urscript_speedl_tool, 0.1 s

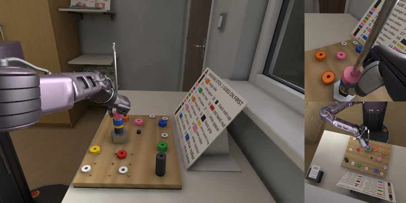R -121 328 605, -20 92 34, 87 0 50, 23, tips 14 14 105, 13 61 105, 5 38 52, -8 36 47, -18 35 43. Base. Camera 472, 1 41 91, 100 -2 0

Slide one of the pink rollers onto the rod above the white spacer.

speedl(in_tool([0.000, 0.000, 0.000, 0.00, 0.00, 0.00]), a=5)
rq_move(175)
set_thumb([0.001, -0.022, -0.001])
set_index([-0.001, 0.024, 0.001])
set_middle([0.000, 0.000, 0.000])
set_ring([0.000, 0.000, 0.000])
set_little([0.000, 0.000, 0.000])
set_base([0.000, 0.000, 0.00])
